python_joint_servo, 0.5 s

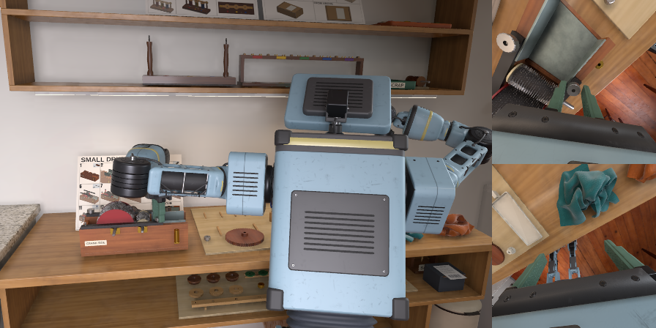R joints 138 49 -85 120 -64 102 -106, 381 -205 280, 0 0 -100, 0 -100 0, 110. L joints 99 125 -78 126 97 -86 134, 199 566 128, 0 0 -100, -72 -69 0, 30. Torso joints 435. Base. Camera -1116 146 654, 97 9 -24, 10 -99 2
right.servo_j([2.405, 0.855, -1.481, 2.087, -1.116, 1.780, -1.848])
right.gripper.move(0.110)
left.servo_j([1.732, 2.189, -1.363, 2.192, 1.689, -1.495, 2.343])
left.gripper.move(0.030)
torso.move(0.435)
base.move(0.000, 0.000, 0.000)

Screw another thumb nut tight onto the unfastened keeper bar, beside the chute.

left.servo_j([1.732, 2.188, -1.363, 2.191, 1.688, -1.495, 2.308])
left.gripper.move(0.019)
